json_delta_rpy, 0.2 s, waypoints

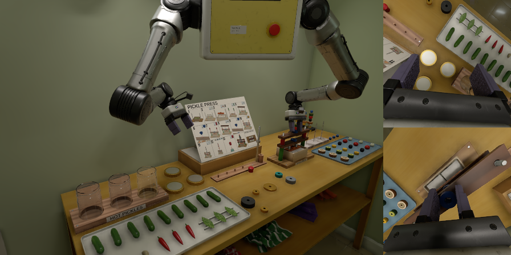R 340 -406 181, -34 0 -94, -2 100 0, 30. L 93 214 280, -35 -51 -79, -83 55 2, 94. Base. Camera -874 232 594, 95 -5 -31, -5 -100 0

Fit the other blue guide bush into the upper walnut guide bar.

{"right": {"position": {"x": 0.2, "y": 0.1, "z": -0.1}, "grip": 0.44}, "left": {"position": {"x": 0.0, "y": 0.0, "z": -0.2}}, "base": {"forward": -0.1, "left": 0.1, "turn_left": 0.0}}
